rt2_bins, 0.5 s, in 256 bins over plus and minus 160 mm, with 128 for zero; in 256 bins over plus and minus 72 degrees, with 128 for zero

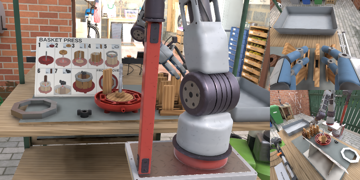R 716 -51 181, 5 -70 -72, -100 -7 0, 36, tips 19 -26 146, 18 26 147, -18 26 147, -18 -26 147. Base. Camera -410 334 472, 94 -16 -31, -16 -99 5

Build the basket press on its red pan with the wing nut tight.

0 124 108 123 128 128 123 182 128 128 128 128 128 128 128 128 128 128 128 128 128 128 128
